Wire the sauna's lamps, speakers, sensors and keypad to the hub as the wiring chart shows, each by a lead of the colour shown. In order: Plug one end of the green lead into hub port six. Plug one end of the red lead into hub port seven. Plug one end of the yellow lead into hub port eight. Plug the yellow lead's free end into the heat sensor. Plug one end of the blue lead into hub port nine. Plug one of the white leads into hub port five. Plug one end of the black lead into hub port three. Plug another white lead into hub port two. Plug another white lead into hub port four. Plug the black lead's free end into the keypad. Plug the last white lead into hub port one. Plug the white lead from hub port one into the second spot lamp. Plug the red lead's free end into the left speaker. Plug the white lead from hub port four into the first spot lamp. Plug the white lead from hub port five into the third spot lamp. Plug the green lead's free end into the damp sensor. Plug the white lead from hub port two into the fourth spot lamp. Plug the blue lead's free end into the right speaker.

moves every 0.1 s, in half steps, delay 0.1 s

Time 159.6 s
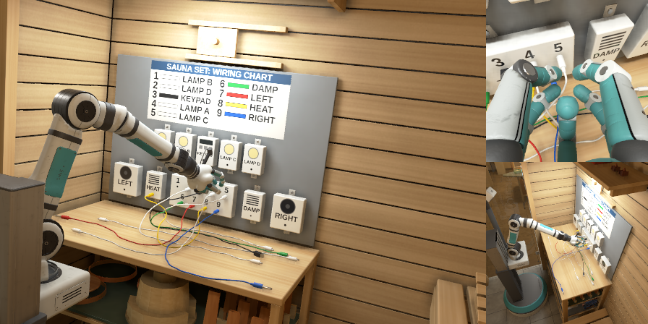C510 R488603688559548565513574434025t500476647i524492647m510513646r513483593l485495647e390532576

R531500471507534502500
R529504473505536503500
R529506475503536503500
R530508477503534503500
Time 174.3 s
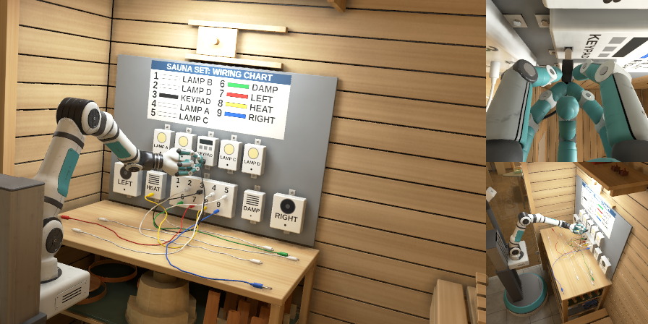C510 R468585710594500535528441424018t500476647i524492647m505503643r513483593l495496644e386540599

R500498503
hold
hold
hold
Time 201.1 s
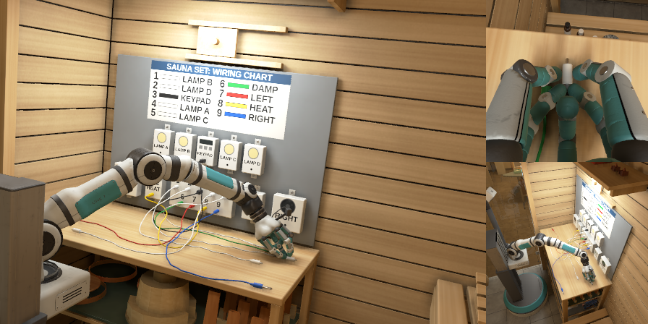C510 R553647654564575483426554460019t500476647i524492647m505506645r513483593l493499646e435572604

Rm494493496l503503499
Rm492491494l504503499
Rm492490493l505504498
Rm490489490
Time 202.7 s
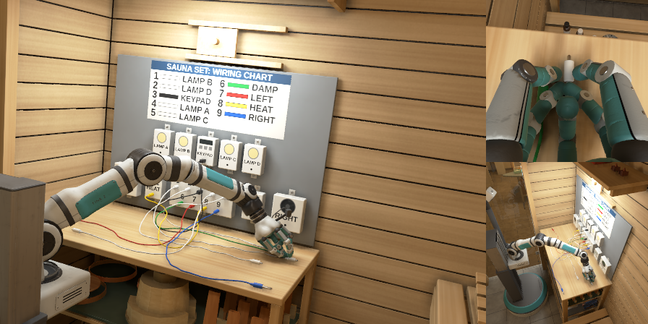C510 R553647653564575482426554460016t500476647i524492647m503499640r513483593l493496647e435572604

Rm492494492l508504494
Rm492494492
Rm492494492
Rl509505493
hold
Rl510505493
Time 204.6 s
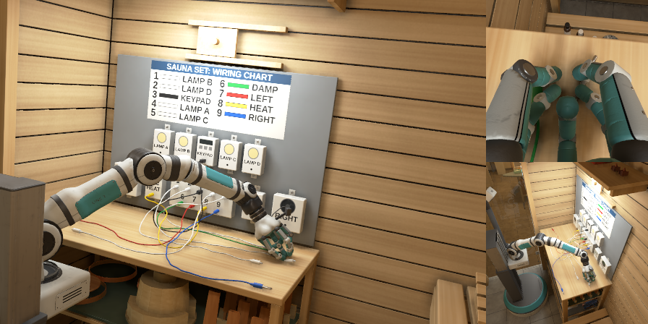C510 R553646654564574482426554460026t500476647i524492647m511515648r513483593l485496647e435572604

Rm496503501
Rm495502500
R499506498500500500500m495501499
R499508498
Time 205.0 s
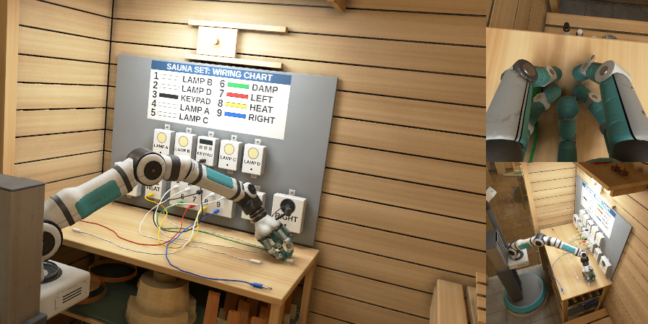C510 R553646653564574482426554460024t500476647i524492647m509513647r513483593l485495647e435572604

R499508498498500501500m497502499
Rm498504500
R500504500500500500500m499506501
Rm500508502l500499500
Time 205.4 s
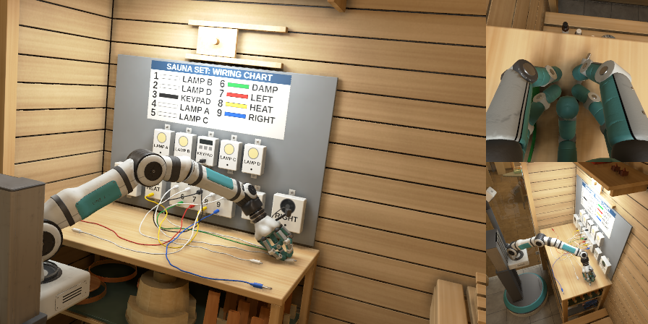C510 R553647653564574481426553459024t500476647i524492647m509511645r513483593l485495646e435573605

Rm500509504l500499501
R499504498m500511505
Rm499510504
Rm499510504l500501500
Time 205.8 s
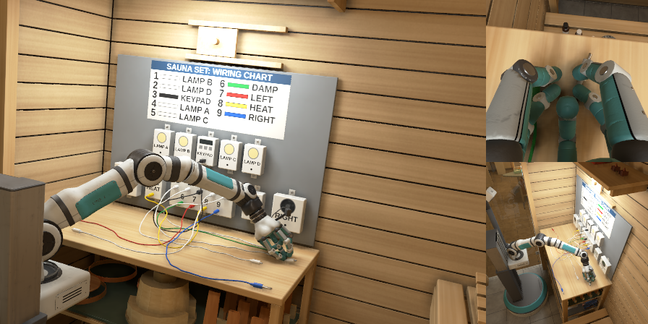C510 R553647653564574481426554459024t500476647i524492647m509512646r513483593l485494647e435573605

Rm499511504l500501499
R499504498m499512504
R500492497502502499500m499513504
R499480496502506499500
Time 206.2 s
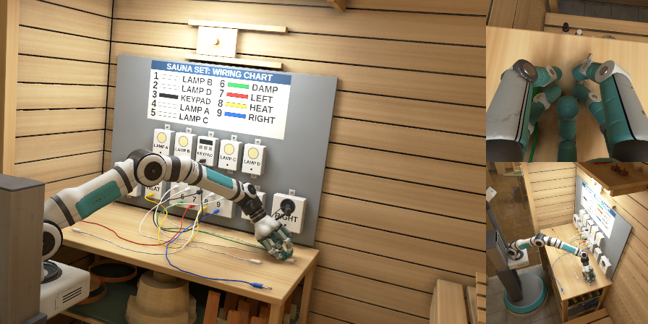C510 R553645653565574481426554460026t500476647i524492647m508517648r513483593l485495646e435573605

R496476495502518499500m500511503
R496478495500530500500m503503500
R498480494500536500500m502493498
R496482493500534500500m501490497
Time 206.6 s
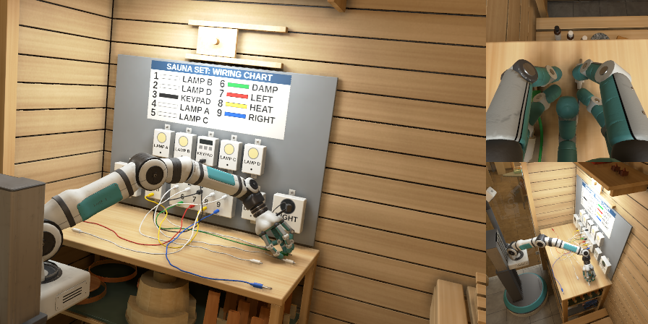C510 R553642652560574469420554475030t500476647i524492647m510521649r513483593l485495646e437579608

R494486490500528500500
R494488490500520500500
R495492494502510499500m499498499
hold
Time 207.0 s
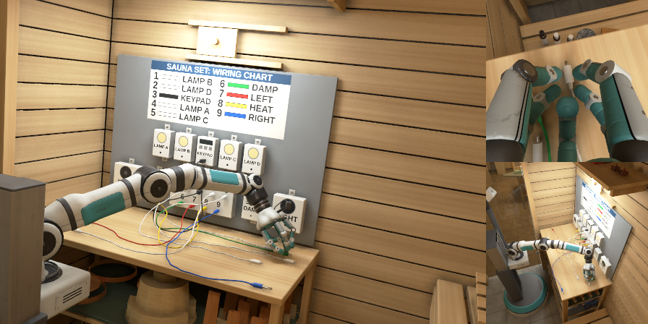C510 R552640650554574461417554488025t500476647i524492647m510514647r513483593l485495646e439587610

R497496497500500500500
hold
R497500497
R499506493500492500500
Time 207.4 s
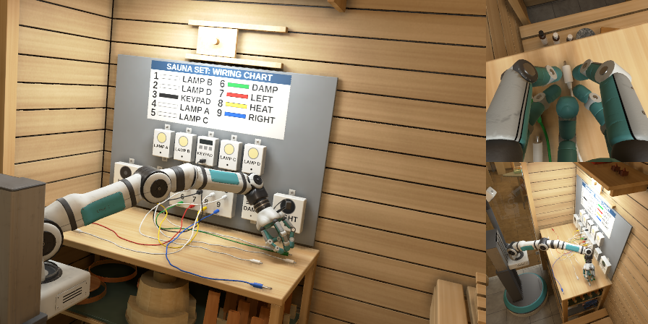C510 R552640650554574461417554488025t500476647i524492647m509514647r513483593l485495646e439586610

R501512489500486500500
R500516487500484500500
R498518491500484500500
R499516496500482500500
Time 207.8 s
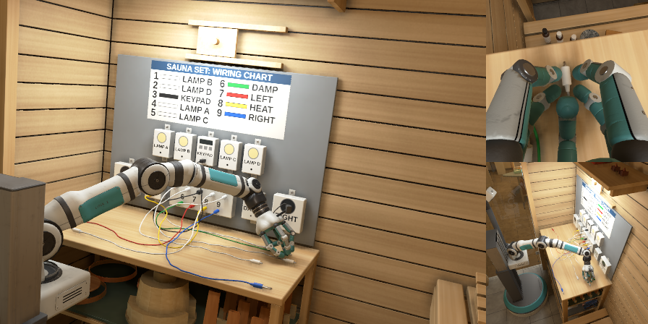C510 R552644648558574467419554478025t500476647i524492647m509514647r513483593l485495646e437578607

R499514496500484500500
R497510497500490500500
R497508497
hold
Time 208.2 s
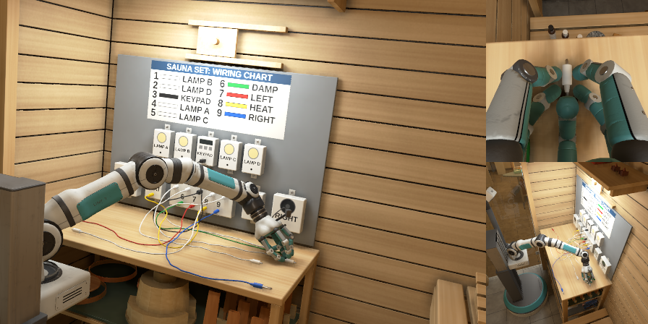C510 R552647648561574471421554472025t500476647i524492647m509514647r513483593l485495646e436575605

hold
hold
R497498500
hold
R497498500
hold
R497498500
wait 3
Rm495493498l508502498
Rm496494500
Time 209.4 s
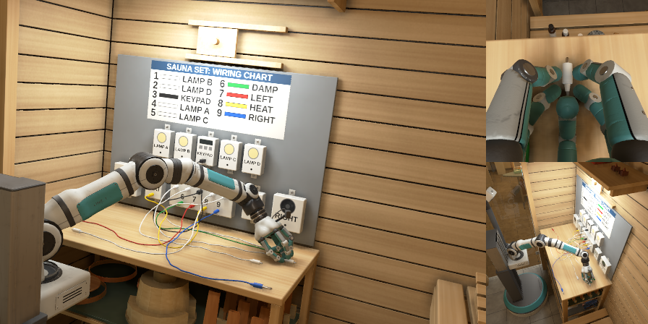C510 R552647649560574471421554472025t500476647i524492647m509513647r513483593l485495646e436575605

Rm495493499l509503498
Rm494492496l508503497
Rm494491494l508503497
Rm491488490l511504495
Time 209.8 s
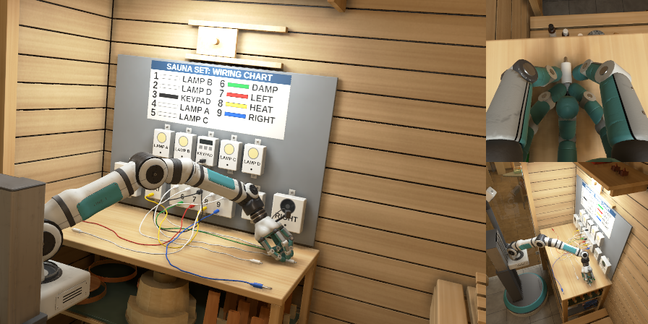C510 R552647649560574471421554472019t500476647i524492647m505506646r513483593l493497645e436575605

Rm490488490l511505494
Rm489489490l513507491
Rm488490490l513508490
Rm486491489l512510490
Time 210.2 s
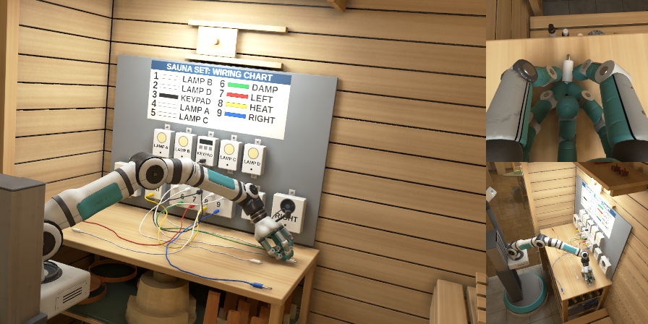C510 R552647648560574471421554472018t500476647i524492647m505503645r513483593l495497645e436575605

hold
hold
hold
hold
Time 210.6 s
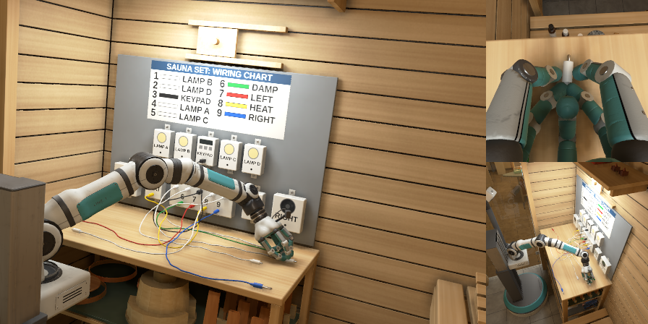C510 R552647648560574471421554472018t500476647i524492647m503505645r513483593l494497646e436575605

Rm495493494l507503494
Rm494490492l510504493
hold
Rm493492493l509506493
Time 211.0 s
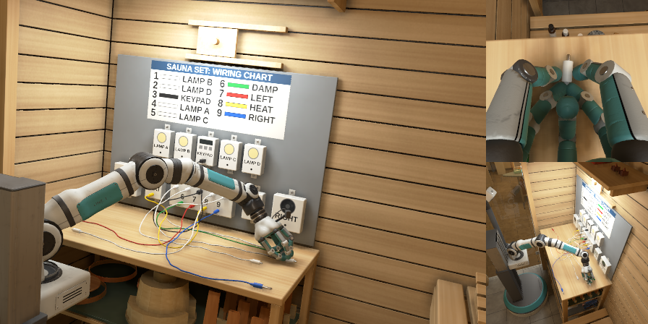C510 R552647649560574471421554472017t500476647i524492647m504503644r513483593l495496645e436575605

hold
hold
hold
hold
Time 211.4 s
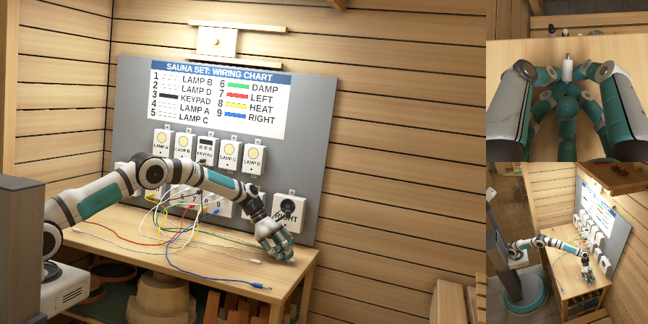C510 R552647648560574471421554472017t500476647i524492647m504503644r513483593l495495645e436575605

hold
hold
hold
R497496497
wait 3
Rm504506501l493498501
hold
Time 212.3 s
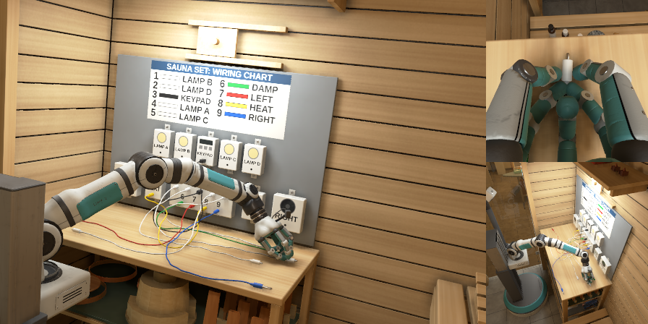C510 R552647648560574471421554472017t500476647i524492647m504503644r513483593l495495645e436575605

Rm505506501l493497501
Rm505507501l492498501
Rm503505502l494500501
Rm501504502l497501501
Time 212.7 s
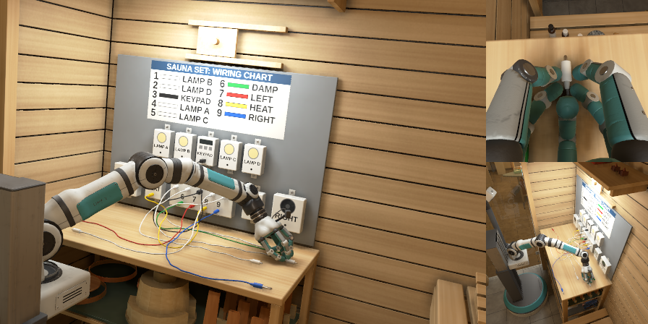C510 R552647648560574471421554472023t500476647i524492647m509510645r513483593l487493645e436575605

hold
Rl500501501
hold
Rl500501500
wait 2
R502496496500496500500
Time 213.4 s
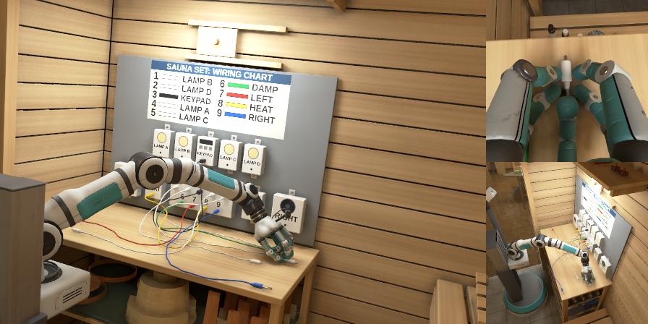C510 R552647648561574472421554471025t500476647i524492647m510513647r513483593l485495647e436575605

R503496495502490499500
hold
hold
hold
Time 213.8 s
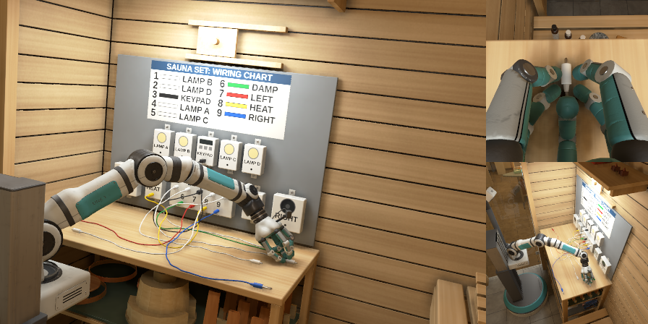C510 R553647648562574474422554469025t500476647i524492647m510513647r513483593l485495647e435573604

R499498498
hold
hold
R499498498
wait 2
R499496498
hold
Rm495493498l509503498
hold
Rm494492498l509503497
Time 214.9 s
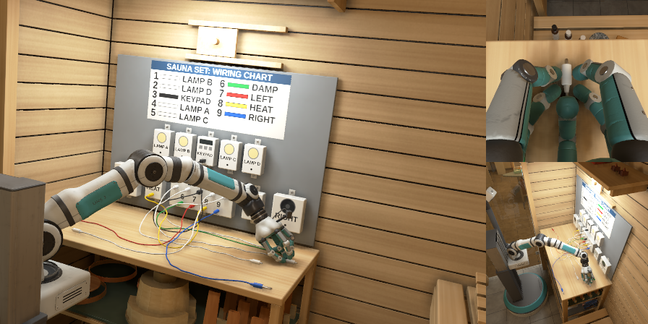C510 R553647648562574474422554469023t500476647i524492647m508510646r513483593l488496646e436573604

Rm495493497l507502497
Rm495493496l508503496
Rm492490494l511504495
Rm491490493l511505494
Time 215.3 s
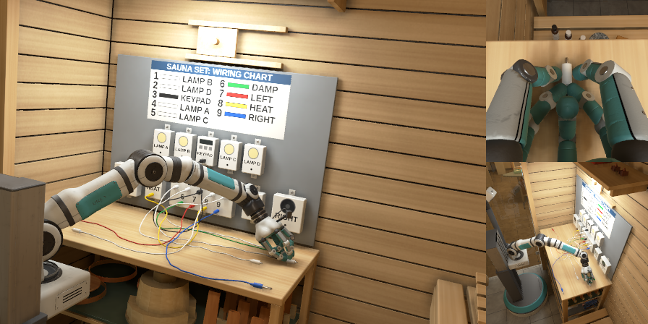C510 R553647648562574474422554469018t500476647i524492647m505505645r513483593l494497645e436573604

Rm489490491l512506492
Rm488491490l513508490
Rm487492490l513510490
hold
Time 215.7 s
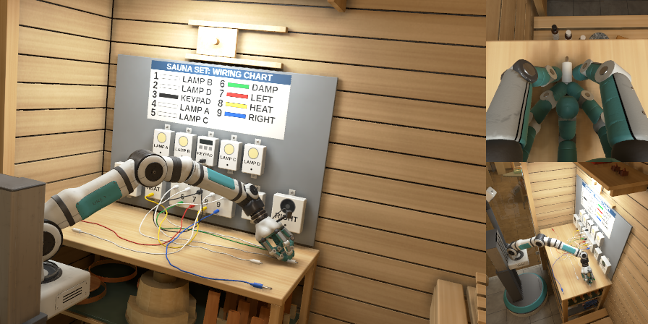C510 R553647648562574474422554469018t500476647i524492647m505504645r513483593l495497646e436573604

hold
hold
hold
R497500500
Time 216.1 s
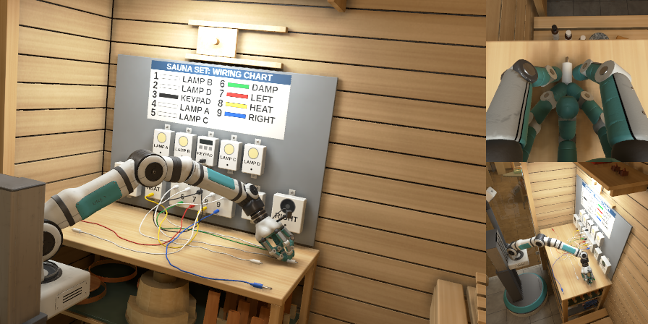C510 R553647648562574474422554469018t500476647i524492647m504505645r513483593l494498646e436573604

hold
hold
Rm496495495l506503495
Rm494492493l509504493
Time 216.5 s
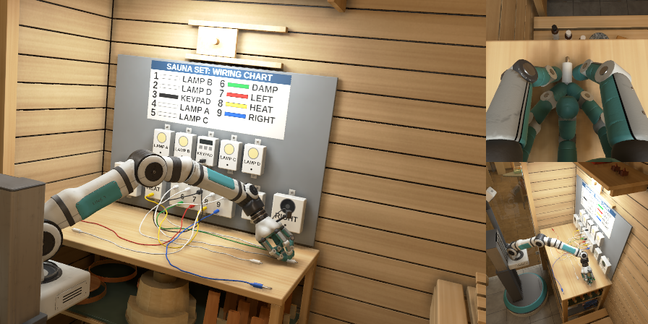C510 R553647648562574474422554469018t500476647i524492647m504504645r513483593l495497645e436573604

Rm493492493
hold
hold
hold
Rm493493493
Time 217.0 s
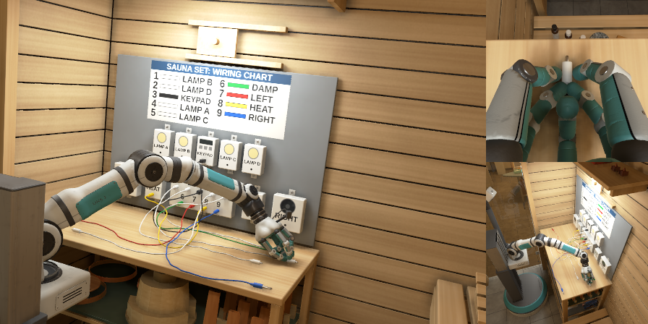C510 R553647648562574474422554469018t500476647i524492647m505504645r513483593l495496645e436573604

hold
hold
hold
R496474498502498499500
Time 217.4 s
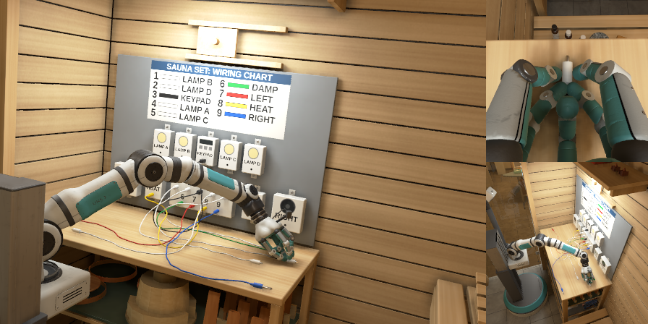C510 R553647648562574475422554468018t500476647i524492647m505504644r513483593l495496645e436573604

R490448501503498495500
R473424502502492487500
R455412506500484482500
R440410509500478479500
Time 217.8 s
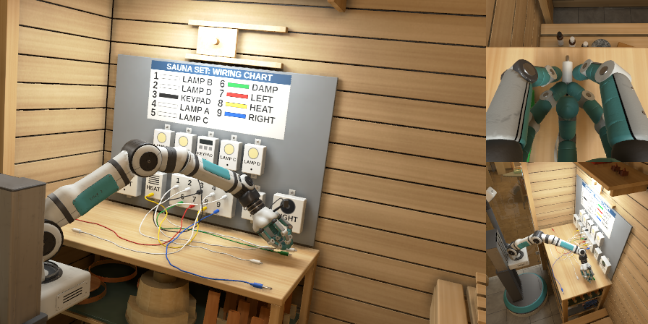C510 R546630649572567482432563463018t500476647i524492647m505504644r513483593l495496645e427560600

R429422513502474477500
R426430515503472479500
R425434514504470481500
R428440514507470484500
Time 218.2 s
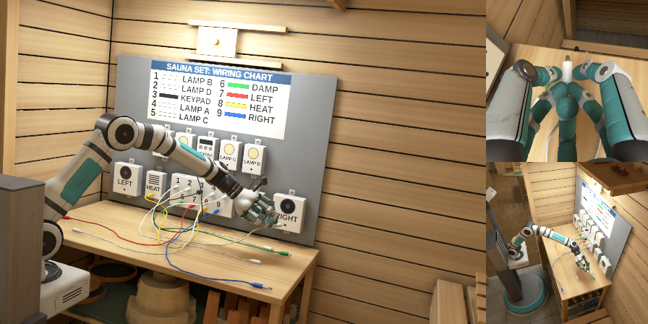C510 R532616653583556498450573453018t500476647i524492647m505504644r513483593l495496645e410543590

R431444514510468487500
R430450517511468488500
R429452518509466489500
R429456518509466492500
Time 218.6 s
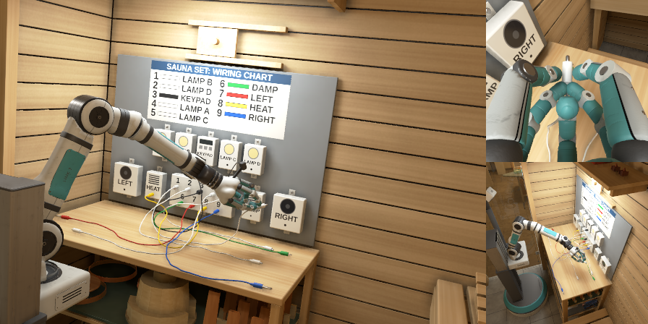C510 R517604657585547523470580448018t500476647i524492647m505503644r513483593l495496645e396534578

R429458521510466494500
R428460524509464498500
R427462525507462499500
R425464526506464500500
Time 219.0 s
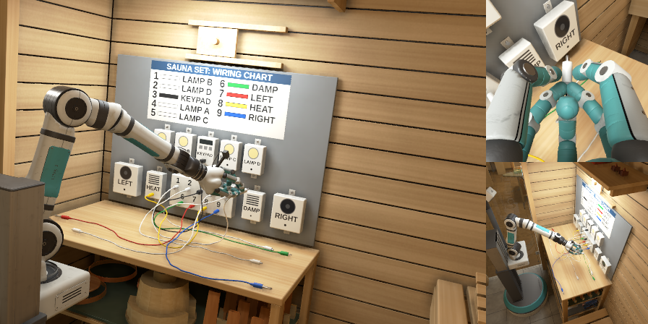C510 R500595664577542548487584448018t500476647i524492647m505503644r513483593l495496645e385530568

R430468528503466503500
R452478520501476504500
R478488508500488503500
R491494505500492500500
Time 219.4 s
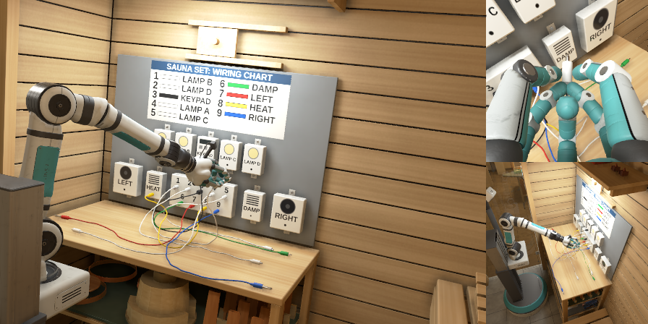C510 R489591668566543561495585447018t500476647i524492647m505503644r513483593l495496645e379529562

R491492505500494500500
R490490506501494502500
R488492505501494502500
R488494502498494501500
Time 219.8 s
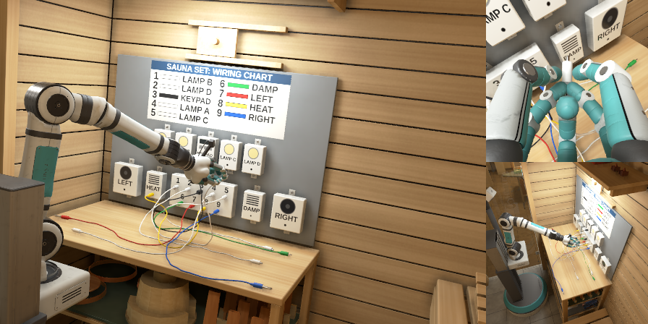C510 R486590670563543565497585447018t500476647i524492647m505503644r513483593l495496645e379529562

R488496502
R490496503498496501500
R488494505497494503500
R488492505498494501500
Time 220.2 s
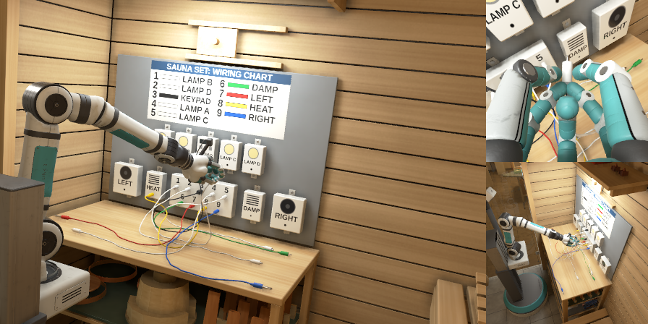C510 R484589671560544567499584446018t500476647i524492647m505503644r513483593l495496645e378529561

R488492505498496501500
R488492505498496501500
R475488511497490503500
R447478524493478504500
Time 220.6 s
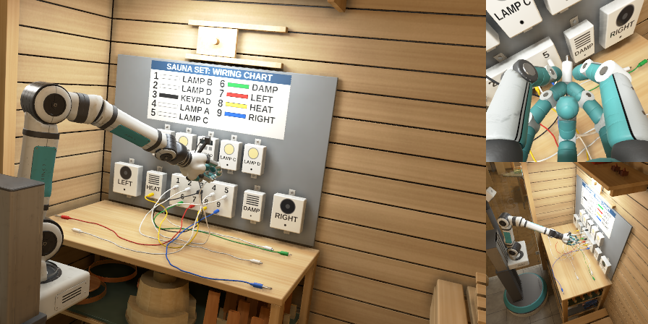C510 R480588673556545569501583445018t500476647i524492647m505503644r513483593l495496645e377529560

R423470536487468503500
R414466544483466504500
R415468548480468504500
R415472554479472502500
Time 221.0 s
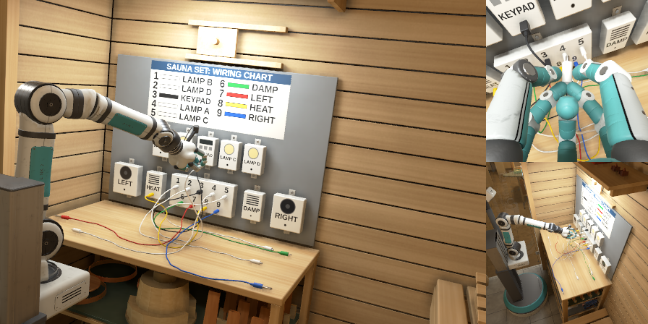C510 R461581683538555574513576436018t500476647i524492647m505503644r513483593l495496645e375529558

R417478560476474499500
R422482569476476497500
R433492578476478497500
R450504590476484497500
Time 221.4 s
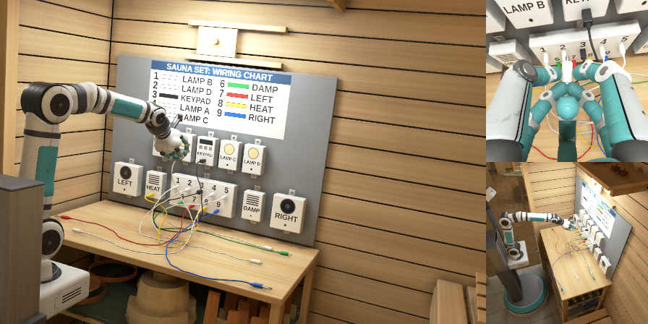C510 R444578698527568568527563427018t500476647i524492647m505503644r513483593l495496645e379529566

R471514590481490496500
R495518580489494496500
R507514557496496498500
R505506525
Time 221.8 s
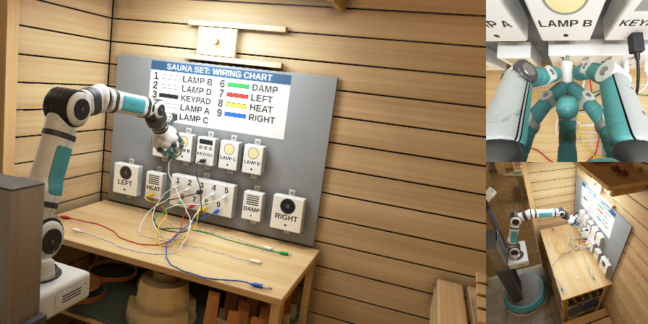C510 R441583716525575561532553422018t500476647i524492647m505503644r513483593l495496645e385533583

hold
hold
hold
hold
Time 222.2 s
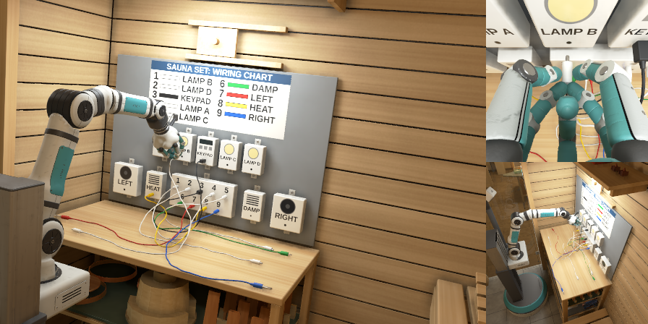C510 R441582716525574562532554422018t500476647i524492647m505503644r513483593l495496645e385533583

R503498497
R505498496
R505498496
hold
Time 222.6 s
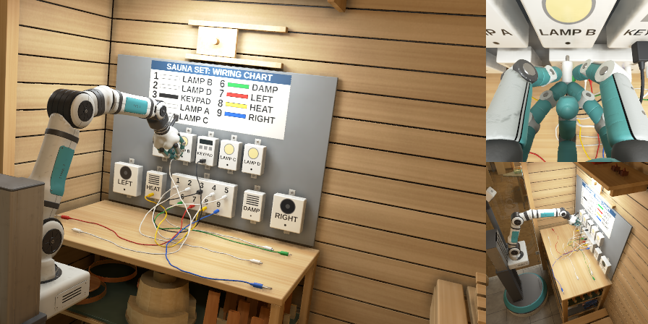C510 R441582716525574562532554422018t500476647i524492647m505503644r513483593l495496645e385533583

hold
R505500509
R508502519
R508500519
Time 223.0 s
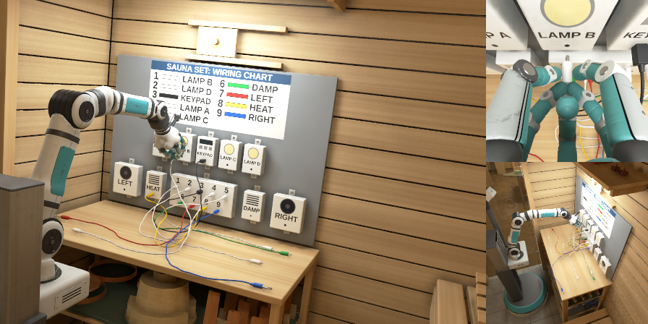C510 R442583718525574562532554422018t500476647i524492647m505503644r513483593l495496645e387534586

R506498510
R504496505
R504498502
R504496502
